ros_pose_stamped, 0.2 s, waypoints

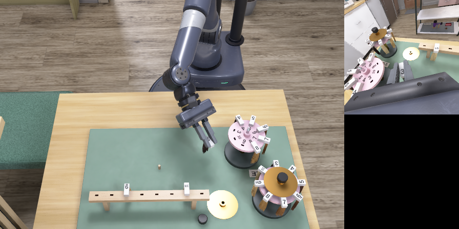R 672 -35 160, 70 46 -56, 55 -84 0, 14. Base. Camera 1304 -160 1144, -60 1 -80, 1 100 0
pose: {position: {x: 0.6719, y: -0.0353, z: 0.1596}, orientation: {x: -0.846, y: -0.250, z: -0.451, w: 0.136}}
gripper: {position: 0.0136}
base: {forward: 0.0000, left: 0.0000, turn_left: 0.000}

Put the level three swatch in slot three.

pose: {position: {x: 0.6221, y: -0.0147, z: 0.1696}, orientation: {x: -0.800, y: -0.372, z: -0.427, w: 0.200}}
gripper: {position: 0.0096}
base: {forward: 0.0005, left: -0.0004, turn_left: 0.000}
